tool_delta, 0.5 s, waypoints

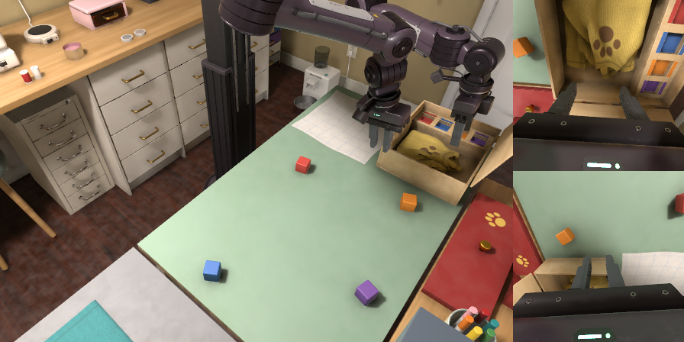R 299 602 674, 18 98 -1, -75 14 65, 22. L 524 616 729, 11 99 -9, 65 0 76, 68. Base. Camera 759, -1 72 70, 100 1 0

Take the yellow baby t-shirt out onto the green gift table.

R500500500500500500500 L511490510502500509489 B500500500
